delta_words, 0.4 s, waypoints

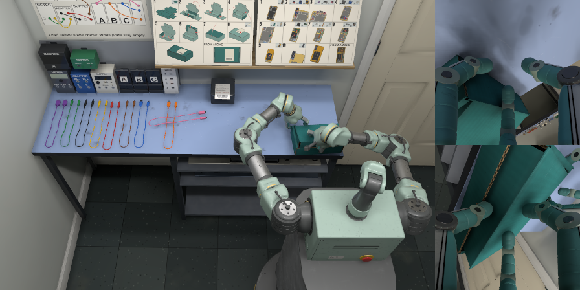R 433 1525 1092, -2 85 53, -3 -53 85, 42, tips 0 -30 148, 24 15 147, -25 16 147. L 371 1578 1229, 43 87 23, -8 -22 97, 41, tips 0 28 147, 24 -15 147, -25 -13 147. Base. Camera 2421, -1 82 57, 100 1 0

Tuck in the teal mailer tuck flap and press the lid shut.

R down 6 near 1 tipnear 5 close 15t500506498i500499500m501497499 L right 1 down 2 near 2 tipaway 0 open 2t500500500i498500499m500493500 B500500500
